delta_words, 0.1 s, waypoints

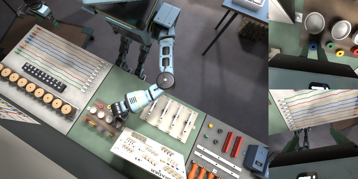R -492 726 635, 0 100 0, -88 0 48, 110. L -98 1079 158, 0 100 -1, -87 1 49, 26. Base. Camera 1107, 0 95 31, 100 0 0

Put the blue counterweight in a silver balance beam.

R right 0 tipaway 0 L right 45 up 31 near 13 tipaway 1 close 25
